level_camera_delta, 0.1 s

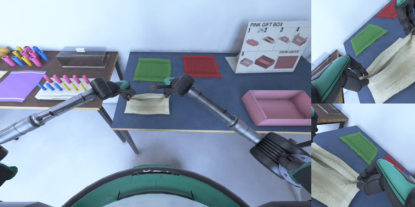R 58 490 396, -6 100 6, -11 -6 99, 2, tips 17 33 125, 24 49 125, 3 51 127, -12 47 122, -28 49 109. L -145 499 383, 6 100 5, -17 6 -98, 5, tips 15 -33 125, 22 -53 126, 4 -54 126, -13 -47 122, -28 -49 109. Base. Head 0 52. Camera 566, 0 83 56, 100 0 0

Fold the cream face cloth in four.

R503485502502500500498t501525491i496487494m502491495r500501500l500500500 L504483506502499500495t502475490i498513494m500507497r500499500l500499500 B500500500
